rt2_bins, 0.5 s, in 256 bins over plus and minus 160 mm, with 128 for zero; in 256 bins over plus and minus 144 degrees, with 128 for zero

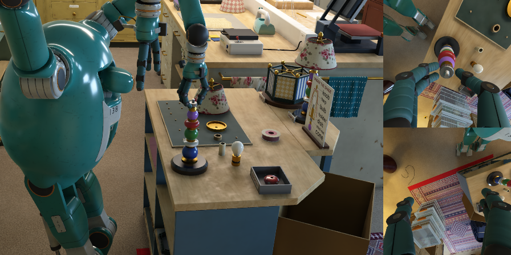R 308 -315 1248, 0 0 -100, 0 100 0, 126, tips 0 -75 146, 12 74 147, -12 74 147. L 385 114 1015, 1 0 -100, 73 69 0, 30, tips 0 24 145, 12 -23 146, -12 -23 147. Base. Camera 542 -1457 1651, -9 90 -42, 99 13 6

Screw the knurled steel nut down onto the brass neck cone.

0 128 128 128 128 128 128 0 128 128 128 128 128 128 128 128 128 127 128 128 128 128 163 218 128 123 128 128 132 128 128 134 128 128 128 128
